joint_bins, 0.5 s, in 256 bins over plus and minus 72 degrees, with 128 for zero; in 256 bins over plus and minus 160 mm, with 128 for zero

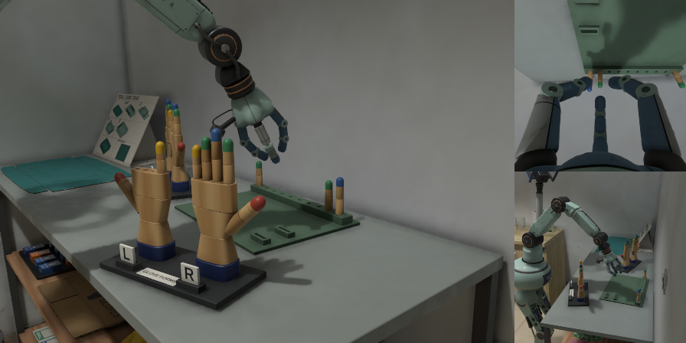R joints 13 32 92 12 24 -78, 643 -127 189, 47 -3 -88, 50 83 24, 30, tips 0 -23 147, 20 11 147, -20 11 147. Torso joints 313. Base. Camera 24 -882 372, 59 78 -22, 79 -61 -3

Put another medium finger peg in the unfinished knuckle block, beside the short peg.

122 160 80 100 140 171 53 128 128 128 128 128 128 128 128 128 128 128 128 128
